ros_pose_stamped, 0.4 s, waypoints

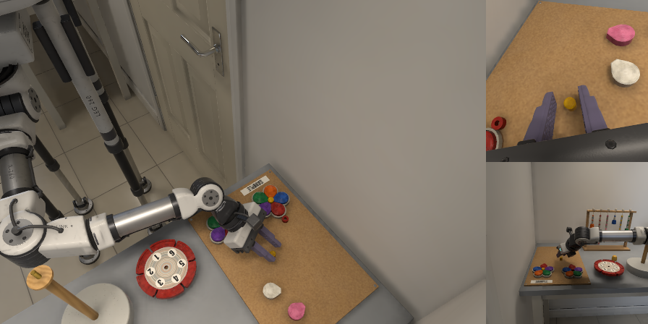R 741 471 36, 53 50 -68, 69 -73 1, 29. Base. Camera 1039 288 867, -55 21 -81, 38 92 -2
pose: {position: {x: 0.7411, y: 0.4707, z: 0.0359}, orientation: {x: -0.852, y: -0.340, z: -0.371, w: 0.144}}
gripper: {position: 0.0294}
base: {forward: 0.0000, left: 0.0000, turn_left: 0.000}

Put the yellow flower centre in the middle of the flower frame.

pose: {position: {x: 0.7411, y: 0.4706, z: 0.0294}, orientation: {x: -0.852, y: -0.340, z: -0.371, w: 0.144}}
gripper: {position: 0.0124}
